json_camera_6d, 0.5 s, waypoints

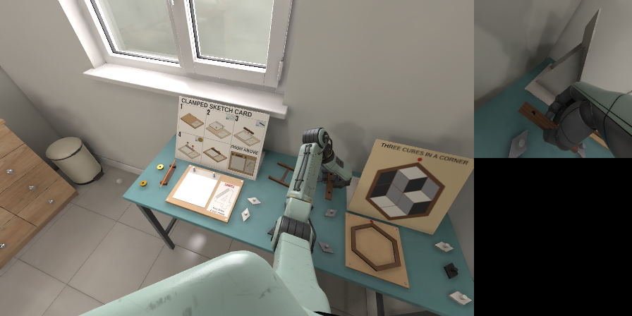R 401 101 845, 3 66 75, 94 24 -25, 19, tips 19 35 149, 31 73 150, 8 73 150, -13 51 68. Base. Head 68 48. Camera 1500, 0 -67 -74
{"arm": {"position": [0.401, 0.101, 0.845], "rotation": [0.343, -0.709, 0.617, 0.939, 0.236, -0.251], "gripper": 0.019, "thumb": [0.019, 0.035, 0.149], "index": [0.031, 0.073, 0.150], "middle": [0.008, 0.073, 0.150], "ring": [-0.013, 0.051, 0.068]}, "base": [0.000, 0.000, 0.000], "head": [1.188, 0.838]}

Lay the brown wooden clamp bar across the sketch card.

{"arm": {"position": [0.325, 0.071, 0.826], "rotation": [0.112, -0.911, 0.397, 0.982, 0.041, -0.183], "gripper": 0.004, "thumb": [0.021, 0.051, 0.144], "index": [0.030, 0.066, 0.148], "middle": [0.007, 0.064, 0.147], "ring": [-0.013, 0.050, 0.068]}, "base": [0.000, 0.000, 0.001], "head": [1.187, 0.838]}
